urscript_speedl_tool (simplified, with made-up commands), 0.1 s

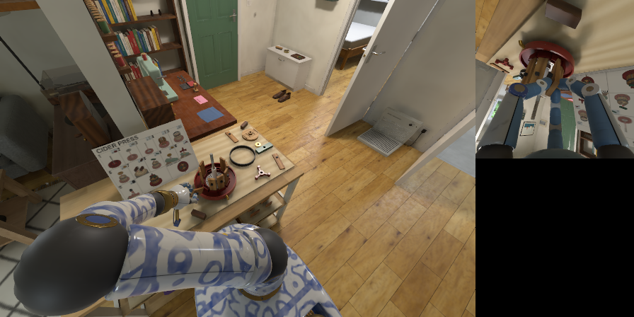R -198 674 386, 21 78 59, -87 -13 48, 10, tips 0 -13 147, 11 7 146, -10 7 146. Base. Camera 855, 0 75 66, 100 0 0

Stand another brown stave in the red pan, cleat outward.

speedl(in_tool([-0.057, 0.034, -0.002, 0.12, 0.30, 1.20]), a=5)
rq_move(255)
set_thumb([0.000, 0.000, 0.000])
set_index([0.000, 0.000, 0.000])
set_middle([0.000, 0.000, 0.000])
set_base([0.000, 0.000, 0.00])
